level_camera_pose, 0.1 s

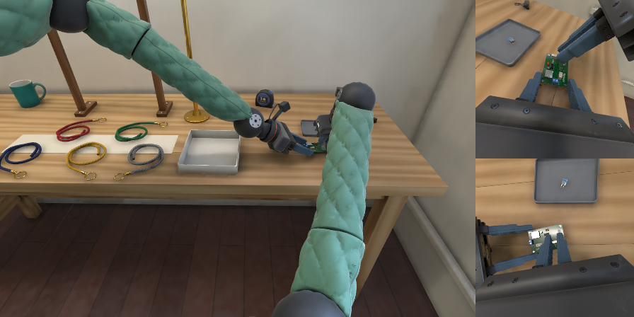R 261 471 706, -7 87 50, 99 0 14, 10. L 204 494 706, 86 50 12, 14 0 -99, 49. Camera 514, -1 61 80, 100 2 0
R565618426493587550599500514010 L551624427586550512514500401049

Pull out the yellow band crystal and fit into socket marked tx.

R565619427493587549599500514000 L551624427586550512514500401039
